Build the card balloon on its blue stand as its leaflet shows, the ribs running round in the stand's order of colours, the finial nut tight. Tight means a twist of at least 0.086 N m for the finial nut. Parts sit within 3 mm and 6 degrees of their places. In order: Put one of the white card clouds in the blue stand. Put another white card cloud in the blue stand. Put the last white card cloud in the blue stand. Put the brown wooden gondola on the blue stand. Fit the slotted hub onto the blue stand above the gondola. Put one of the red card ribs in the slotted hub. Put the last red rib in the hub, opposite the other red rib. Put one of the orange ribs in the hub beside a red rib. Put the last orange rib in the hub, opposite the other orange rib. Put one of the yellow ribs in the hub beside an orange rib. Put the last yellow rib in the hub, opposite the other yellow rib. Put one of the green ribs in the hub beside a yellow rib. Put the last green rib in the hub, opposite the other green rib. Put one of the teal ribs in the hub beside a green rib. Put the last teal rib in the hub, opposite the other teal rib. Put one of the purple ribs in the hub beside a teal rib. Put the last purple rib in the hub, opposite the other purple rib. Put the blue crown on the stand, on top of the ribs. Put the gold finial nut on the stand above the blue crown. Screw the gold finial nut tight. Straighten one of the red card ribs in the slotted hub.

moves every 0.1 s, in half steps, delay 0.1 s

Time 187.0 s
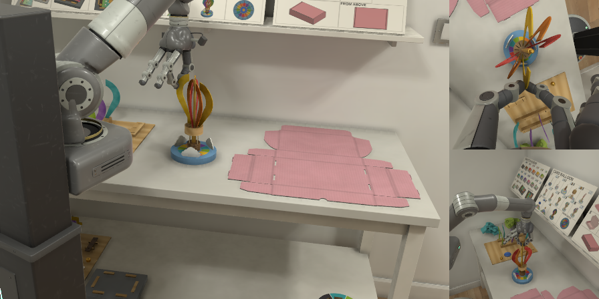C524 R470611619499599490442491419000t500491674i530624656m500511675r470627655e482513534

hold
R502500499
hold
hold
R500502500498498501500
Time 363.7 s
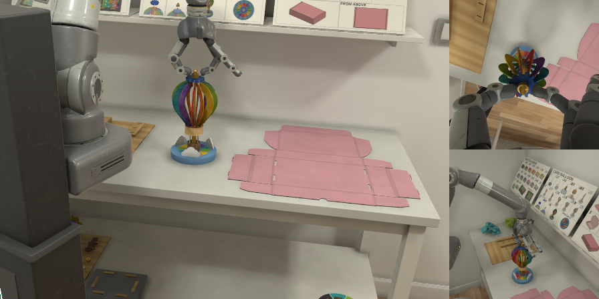C524 R484601609500600501596500529026t500475658i530625657m500524660r470625657e433492534

R500500500500400500500
R498500501500400500500
R500500500500402500500
R500500500500402500500e508500497
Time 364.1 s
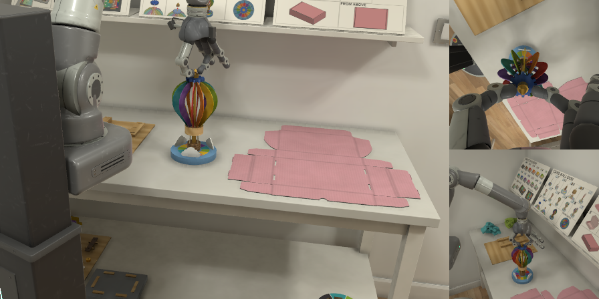C524 R484601609500600501548499588026t500475658i530625657m500524660r470625657e437491532

R499500498500400500500
R497500499498400501500
R499500498500402500500
R500500500500400500500
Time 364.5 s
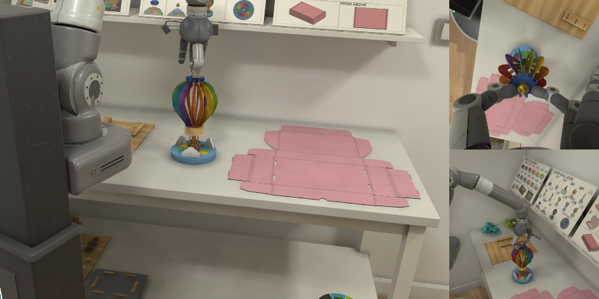C524 R483601609499600500473500596026t500475658i530625657m500524660r470625657e440491531

R499498498500400500500
R499500498500402500500
R500500500500402500500
R500500500500400500500
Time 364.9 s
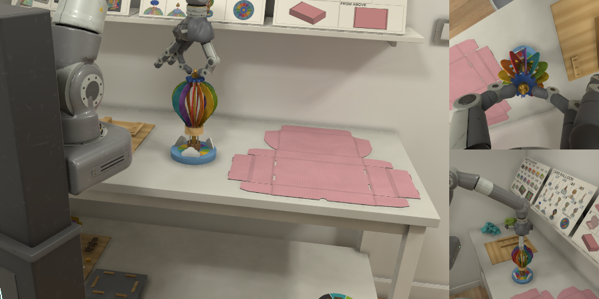C524 R483601609499600500414500550026t500475658i530625657m500524660r470625657e443491529

R500500500500410500500
R501500497500430500500
R501500497500456500500
R500500500500482500500
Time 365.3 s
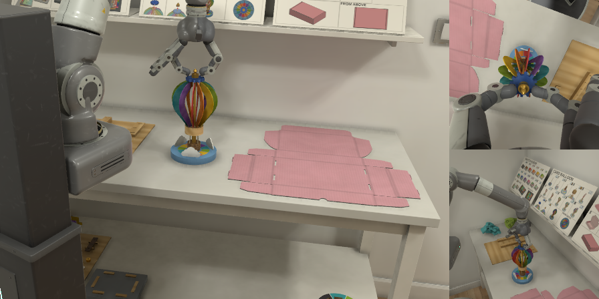C524 R483601609500600499401500485026t500475658i530625657m500524660r470625657e445491528

R500500500500496500500
R500500500
hold
Rt500505500m500495500
hold
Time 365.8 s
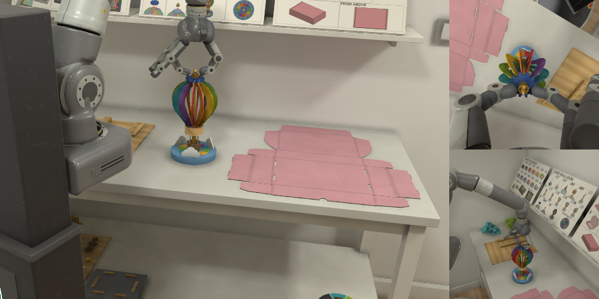C524 R483601609500600499403500477026t500475658i530625657m500524660r470625657e446491528

hold
Rt500503500m500495500
Rt500499500m500495500
Rt500498500m500495500
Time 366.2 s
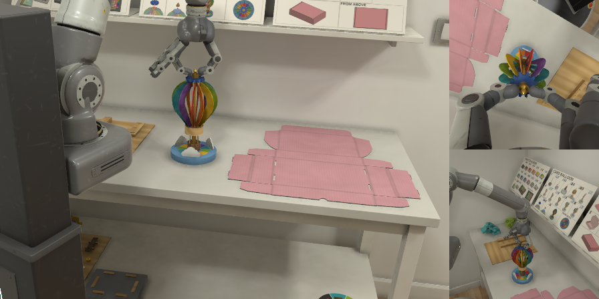C524 R483601609500600499403500477015t500479658i530625657m500518660r470625657e446491528

Rt500500499m500499499
Rt500503499i500498502m500496498r500498502
Rt500503499i500496504r500496504
Rt500503499i500495504m500495498r500495504
Rt500503499i500495504r500496504
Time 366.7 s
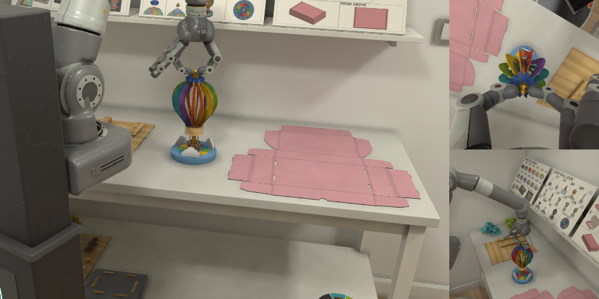C524 R483601609500600499403500477014t500479657i530623659m500516660r470623659e446491528

Ri500496503r500496503
Ri500495504r500495504
R500500500500512500500i500495504
R501500502500536500500i500496503r500496503
R501502502500562500500
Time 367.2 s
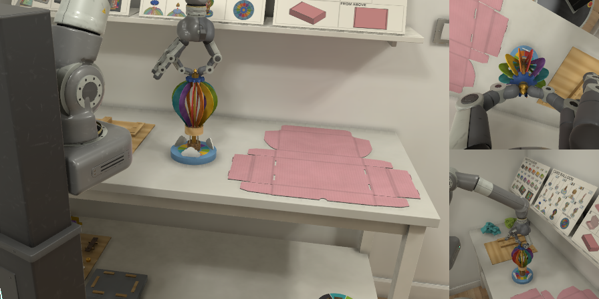C524 R483601609500600499402500481013t500479658i530615665m500516660r470616665e445491528

R501502502500584500500
R501502502500596500500
R501502502500598500500
R501502502500600500500
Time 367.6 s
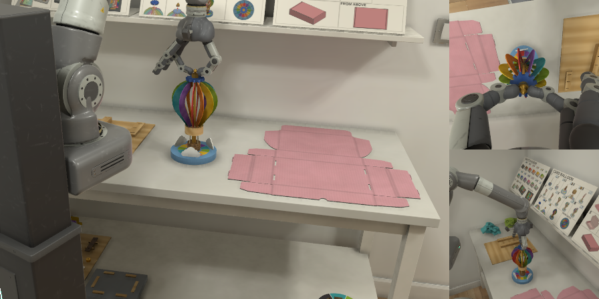C524 R483601609500600500408500539013t500479657i530613666m500516660r470614666e443491529

R501502502500600500500
R501502502500600500500e481502512
R503502501500600500500
R503502501500600500500
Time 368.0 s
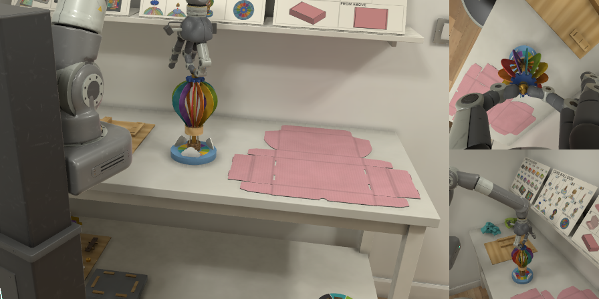C524 R483601609499600500462500592013t500479657i530613666m500516660r470614666e440491531

R503502501500600500500i500499501r500499501
R503502501500600500500
R503502501500598500500t500504498i500497502m500494497r500498501
R502500499500600500500t500505498i500498501m500493497r500499501
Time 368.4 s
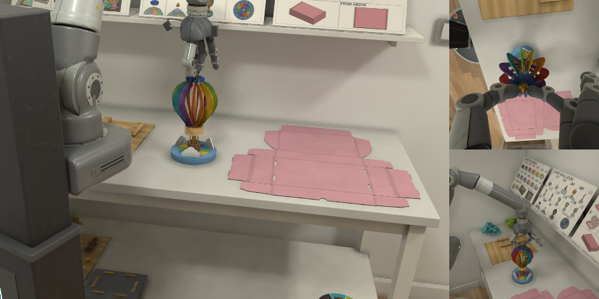C524 R484601609499600500538500593013t500479658i530613667m500516660r470613666e437491532

R502500499500600500500i500498501r500498501
R502502499500600500500t500506497i500496502m500491496r500496502
R502502499500598500500t500507497i500494503r500498502
R502502499500598500500i500493504m500490495r500495503
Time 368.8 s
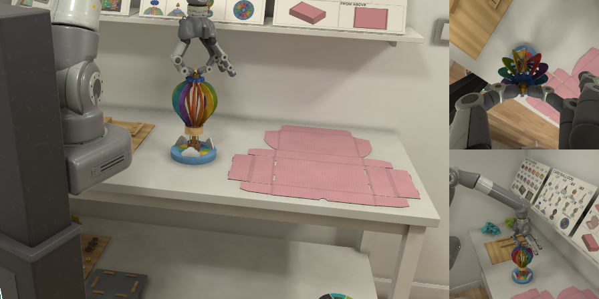C524 R484601609500600501592500540013t500479658i530609669m500515660r470610669e434492534

R500502500500600500500t500508496i500492504m500489495r500493504
R500502500499600498500i500492504r500495503e474506514
R500502500499600498500i500493504r500494503
R500502500500600500500r500495503
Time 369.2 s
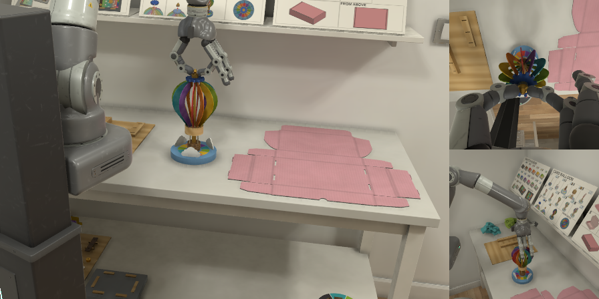C524 R484601609500600500594500465013t500479658i530600673m500515660r470604672e430492536

R500502500500600500500
R500502500500600500500i500498501r500496502
R500502500500600500500
R500502500500600500500
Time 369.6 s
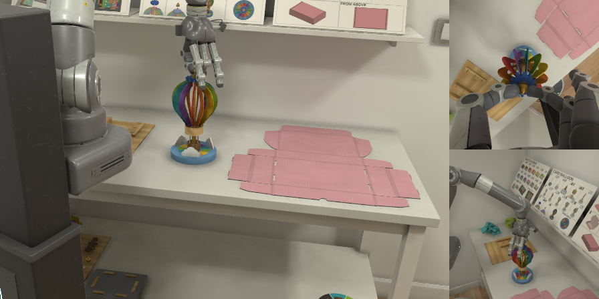C524 R484601608500600500542500409013t500479658i530596676m500515660r470599675e425494539

R500502500500600500500
R500502500499588498500i500499500r500498500
R500502500499570498500
R500502500500546500500
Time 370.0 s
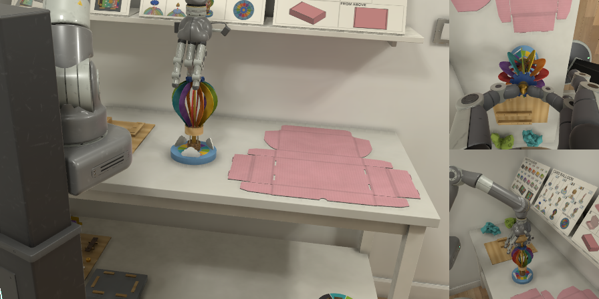C524 R483601608501600500470500405013t500480658i530595676m500516660r470597676e419496542

R502502499500520500500
hold
hold
Rt500506497m500491496
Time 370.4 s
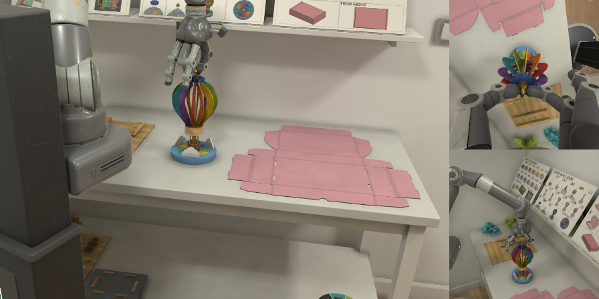C524 R483601608501600500450500413013t500480658i530594676m500516660r470595676e417497544

Rt500502499m500497499
Rt500499500m500501500
Rt500498500m500502500
Rt500496500m500504500
Rt500495500m500505500
Ri500514492m500506500r500514493
Ri500520489r500517491
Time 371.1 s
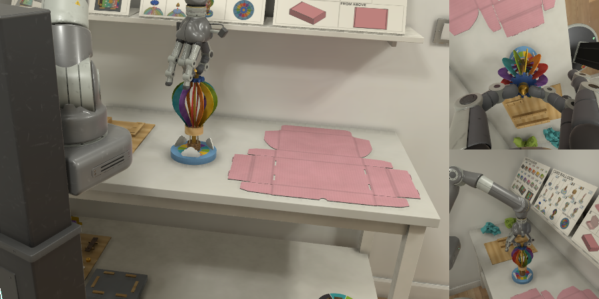C524 R484601608501600500451500413019t500476658i530594676m500519660r470595676e417497544

Ri500520488r500520488
Ri500517488r500517488
Ri500512491r500512490
Rr500508494
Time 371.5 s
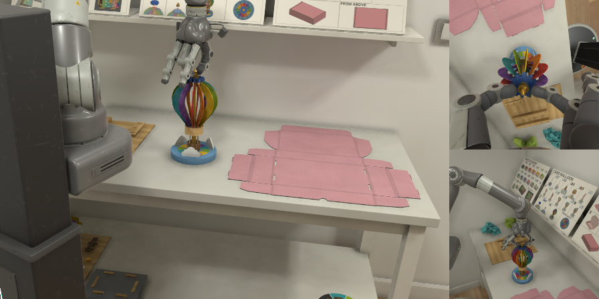C524 R484601608501600500451500413025t500474658i530616664m500523660r470616664e417497544

Ri500504497
Rr500502498
hold
R500500500500496500500
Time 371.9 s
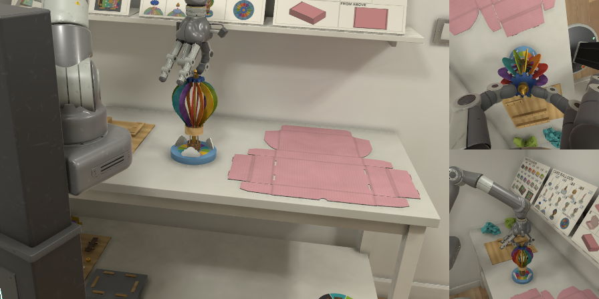C524 R484601608501600500451500413026t500474658i530625657m500523660r470624658e417497544

R500500500500476500500
R501500502500452500500
R503500501498428501500
R502500499500410500500
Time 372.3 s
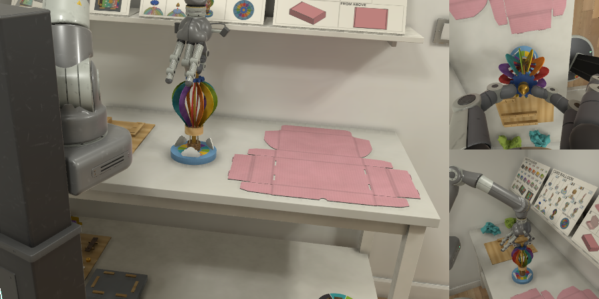C524 R484601608501600500475500403026t500474658i530625657m500523660r470624657e418496543

R502500499501402502500
R502498499501400502500
R501500502500400500500
R501500502500400500500
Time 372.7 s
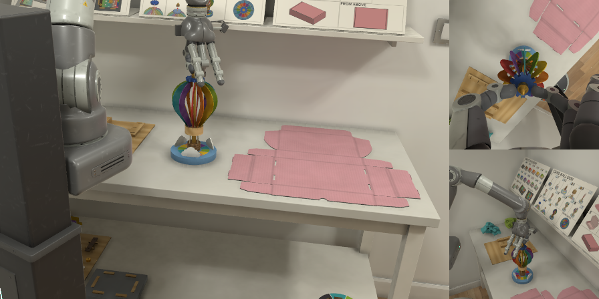C524 R484601608501600500549500413026t500474658i530625657m500523660r470624657e425494539

R501498502500400500500
R501498502500400500500
R500500500500402500500
R500500500500402500500
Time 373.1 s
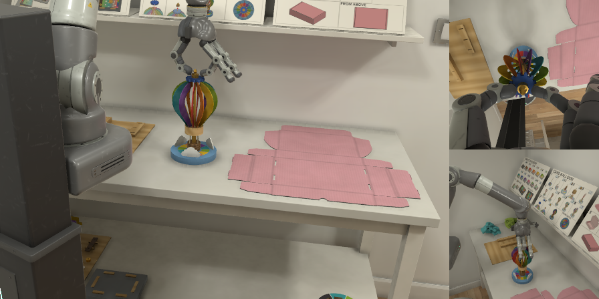C524 R484601609501600500596499472026t500474658i530625657m500523660r470624657e430492536

R499500503501400502500
R499500503501400502500
R500500500500400500500
R500498500500400500500
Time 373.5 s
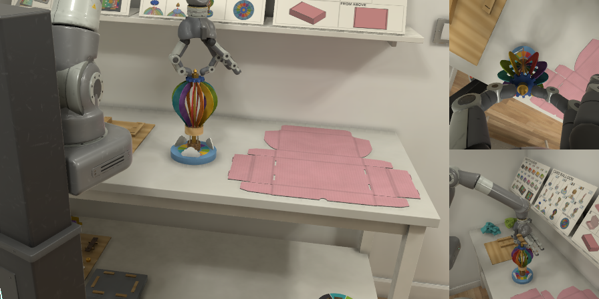C524 R484601609500600501588500547026t500474658i530625657m500523660r470624657e434492533

R498500501500402500500
R498500501500402500500e508500497
R499500498500400500500
R497500499500400500500
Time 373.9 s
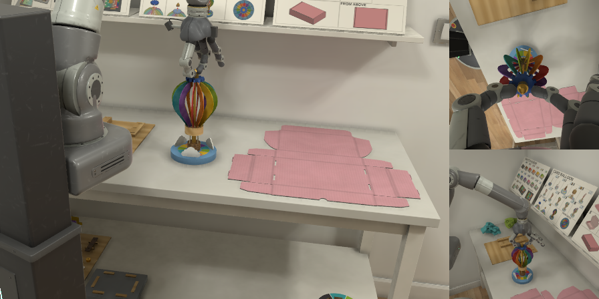C524 R484601609499600501531499595026t500474658i530625657m500523660r470624657e437491532

R500500500500402500500
R500500500500400500500
R499500498500400500500
R499500498500402500500
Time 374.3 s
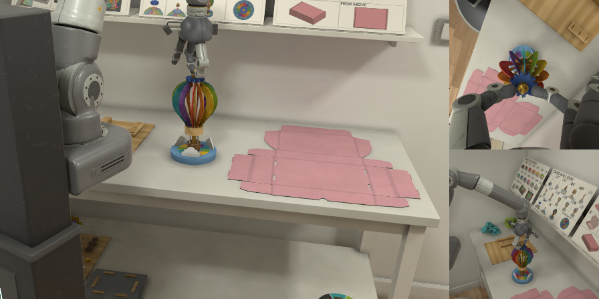C524 R483601609499600500455499589026t500474658i530625657m500523660r470624657e440491530

R499500498500402500500
R500500500499400498500
R500500500499400498500
R499500498500404500500
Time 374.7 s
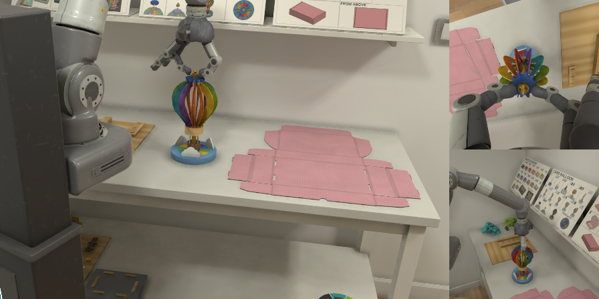C524 R483601609500600500405500532026t500474658i530625657m500523660r470624657e443491529

R501500497500420500500
R502498499500442500500
R500500500498468501500
hold
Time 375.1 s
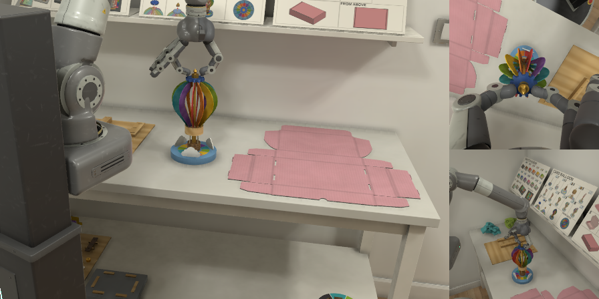C524 R483601609500600500402500478026t500474658i530625657m500523660r470624657e445491527

R500500500500500500500
hold
Rt500504500m500496500
Rt500505500m500495500
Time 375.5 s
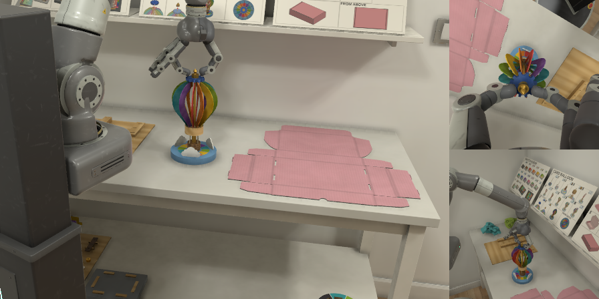C524 R483601609500600499403500477026t500474658i530625657m500523660r470624657e446491528

Rt500505500m500495500
Rt500504500m500495500
Rt500503500m500495500
Rt500498500m500495500
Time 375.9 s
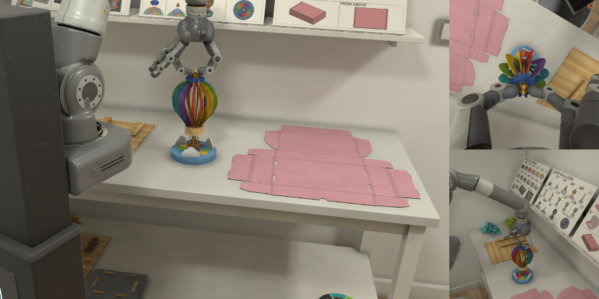C524 R483601609500600499403500477015t500479658i530625657m500517660r470624657e446491528

Rt500501499m500496498r500500501
Rt500502498i500498502m500496497r500498502
Rt500504498i500497503m500495497r500496504
Rr500494505
Rt500503499i500497502r500495504
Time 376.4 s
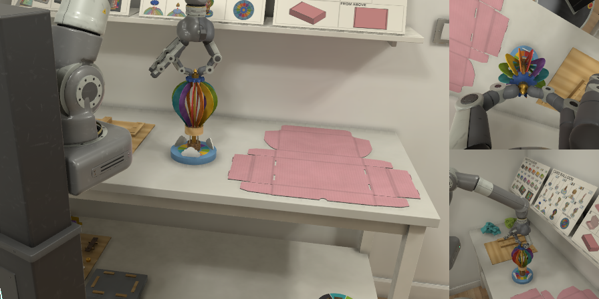C524 R483601609500600499403500477013t500479657i530623659m500516660r470623658e446491527

R501500502500504500500t500504499r500496503
R501500502500522500500i500497502m500494498r500496503
R501502502500544500500t500504498i500495504m500493497r500496503
R501502502500568500500t500505498i500494505m500492496r500496503
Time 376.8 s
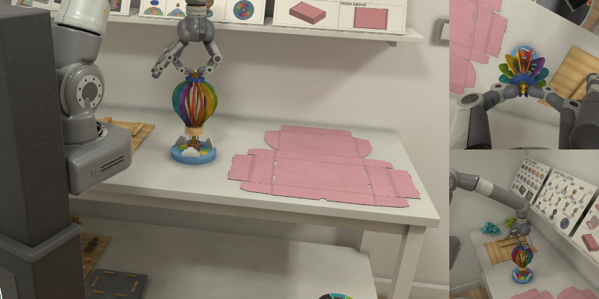C524 R483601609500600499401500484013t500479658i530619661m500516660r470617663e446491528

R501502502500586500500
R501502502500594500500t500505497i500496503m500490495r500497502
R501502502500594500500
R501502502500594500500t500506497i500498501m500489495r500497502
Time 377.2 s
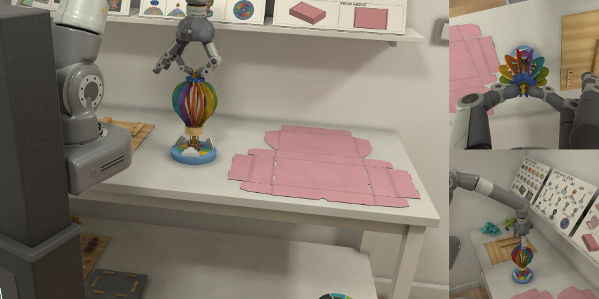C524 R483601609500600499410500544013t500480658i530614666m500516660r470614666e444491529

R501502502500594500500t500507496i500498501m500488494r500497502e483500511
R501502502500594500500t500508496i500497502m500487493r500496502
R501502502500592500500i500497502m500486493r500497502
R503502501500592500500t500509496i500496502r500497502
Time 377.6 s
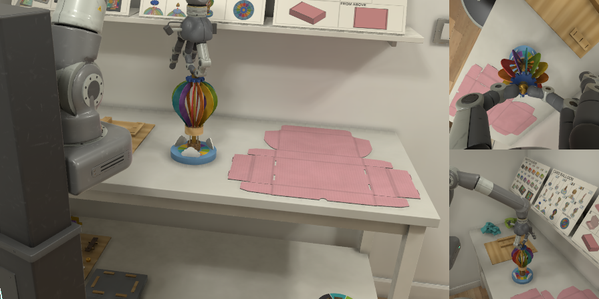C524 R483601609499600500463500593013t500479658i530611668m500516660r470610668e440491531

R503502501500594500500
R503502501500594500500t500510495i500497502m500484492r500497502
R502502499500594500500
R502502499500594500500t500511494i500497502m500483490r500497502
